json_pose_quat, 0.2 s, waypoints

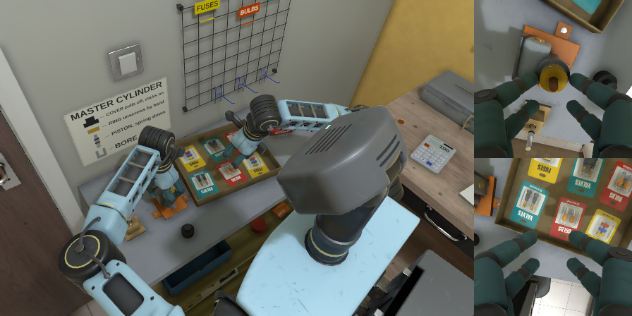R 422 -212 159, 29 2 -96, 7 -100 0, 34, tips 18 -25 131, 19 25 131, -19 25 131, -19 -25 131. L 499 -1 89, 0 0 -100, -98 -18 0, 34, tips 18 25 131, 19 -25 131, -19 -25 131, -19 25 131. Base. Camera 6 301 933, 41 -50 -76, -71 -70 8
{"right": {"position": [0.422, -0.212, 0.159], "rotation": [0.005, -0.988, -0.034, -0.148], "gripper": 0.034, "thumb": [0.018, -0.025, 0.131], "index": [0.019, 0.025, 0.131], "middle": [-0.019, 0.025, 0.131], "ring": [-0.019, -0.025, 0.131]}, "left": {"position": [0.499, -0.001, 0.089], "rotation": [0.001, 0.769, -0.640, 0.002], "gripper": 0.034, "thumb": [0.018, 0.025, 0.131], "index": [0.019, -0.025, 0.131], "middle": [-0.019, -0.025, 0.131], "ring": [-0.019, 0.025, 0.131]}, "base": [0.000, 0.000, 0.000]}

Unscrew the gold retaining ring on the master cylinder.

{"right": {"gripper": 0.033, "thumb": [0.018, -0.026, 0.131]}, "left": {"position": [0.511, -0.003, 0.089], "rotation": [0.000, 0.516, -0.856, 0.002], "thumb": [0.018, 0.026, 0.131]}}
